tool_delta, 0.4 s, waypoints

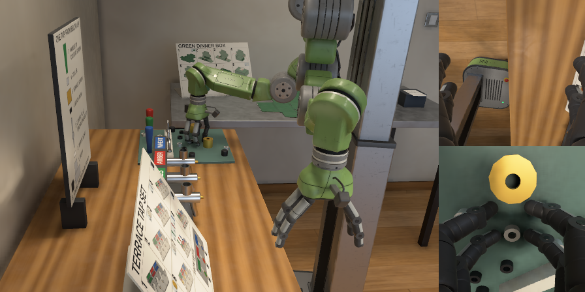R -60 623 1519, 0 100 0, -45 0 -90, 27, tips 18 -22 146, 18 21 147, -18 21 147, -18 -21 147. L 204 459 673, 0 100 0, -100 0 -7, 126, tips 18 74 147, 18 -74 147, -18 -74 147, -18 74 147. Base. Camera 648, 2 39 92, 100 -4 0

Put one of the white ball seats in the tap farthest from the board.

R501500501500500500490t500506501i500494500m500492500r500507500 L500500500 B500500500
